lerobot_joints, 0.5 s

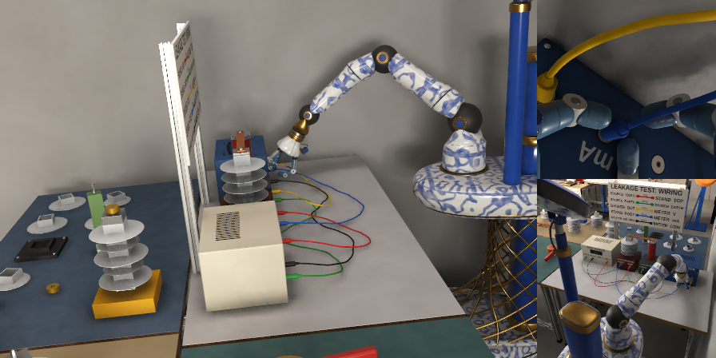R joints 27 48 22 86 -9 16 -116, 725 -91 42, 57 8 -82, -28 95 -10, 27, tips 0 -22 132, 20 11 133, -17 11 131. Torso joints 468. Base. Camera 402 2007 787, 15 -93 -34, -99 -13 -9
{"j1.pos": 26.8, "j2.pos": 48.3, "j3.pos": 22.4, "j4.pos": 85.6, "j5.pos": -9.5, "j6.pos": 15.6, "j7.pos": -116.2, "grip.pos": 19, "thumb_x.pos": 0.0, "thumb_y.pos": -22.0, "thumb_z.pos": 132.3, "index_x.pos": 19.5, "index_y.pos": 10.9, "index_z.pos": 132.6, "middle_x.pos": -16.9, "middle_y.pos": 11.1, "middle_z.pos": 131.2, "t1.pos": 468.1, "forward.pos": 0.0, "left.pos": 0.0, "turn_left.pos": 0.0}

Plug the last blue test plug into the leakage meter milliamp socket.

{"j1.pos": 27.6, "j2.pos": 45.5, "j3.pos": 22.9, "j4.pos": 88.3, "j5.pos": -9.2, "j6.pos": 15.7, "j7.pos": -115.7, "grip.pos": 23, "thumb_x.pos": 0.0, "thumb_y.pos": -21.9, "thumb_z.pos": 132.3, "index_x.pos": 19.9, "index_y.pos": 11.2, "index_z.pos": 132.3, "middle_x.pos": -26.5, "middle_y.pos": 12.2, "middle_z.pos": 134.9, "t1.pos": 468.1, "forward.pos": 0.1, "left.pos": 0.1, "turn_left.pos": 0.0}
